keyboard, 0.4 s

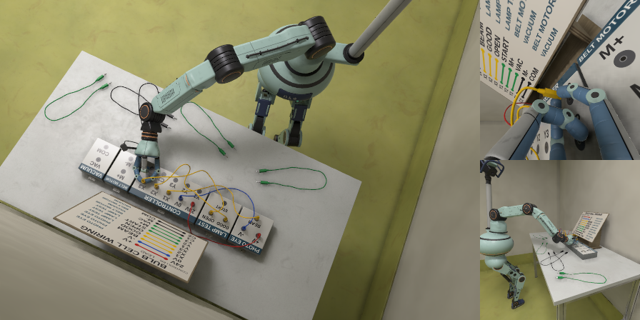R -193 1461 372, -9 33 -94, 10 94 32, 16, tips 0 26 95, 11 -3 140, -10 -2 140. Base. Camera 1531, 11 95 30, 99 -11 0

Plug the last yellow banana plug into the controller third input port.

> d3 r23 w9 x15 thumb 0 1 1
